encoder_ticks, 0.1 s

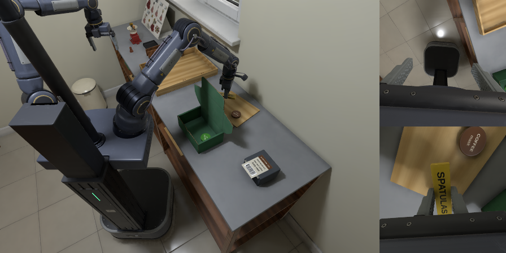R joints 39 45 -26 74 9 47 48, 365 -623 97, 0 0 -100, -95 30 0, 29. L joints -36 31 -4 84 -15 77 37, 444 21 374, 0 0 -100, 0 -100 0, 110. Torso joints 589. Base. Camera -569 -480 936, 64 6 -77, 3 -100 -6
2488,2562,1758,2888,2150,2587,2590,29,1637,2398,1997,3000,1877,2925,2468,110,589,0,0,2048

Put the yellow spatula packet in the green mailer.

2409,2519,1742,2929,2112,2619,2608,0,1637,2398,1997,2999,1877,2925,2468,110,589,0,0,2048
